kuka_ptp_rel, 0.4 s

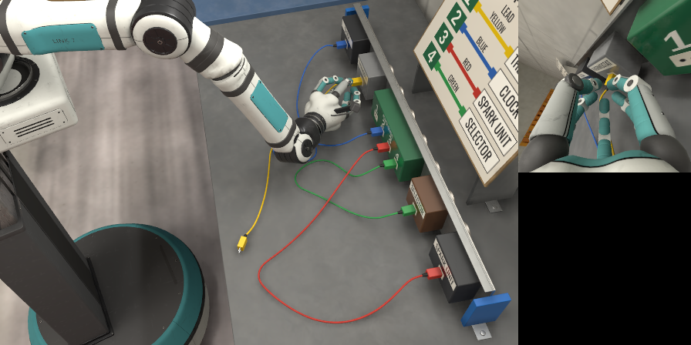R joints 28 80 73 115 70 41, 780 -142 76, 85 51 -13, -25 18 -95, 25, tips 0 -20 146, 19 -6 147, 12 16 146, -12 16 147, -19 -6 147. Torso joints 822. Base. Camera 231 -938 1016, 21 56 -80, 90 -43 -7

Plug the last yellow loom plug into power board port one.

PTP_REL {A1 -0.37, A2 -9.69, A3 12.12, A4 1.50, A5 -9.24, A6 8.18}
GRIP(24.9)
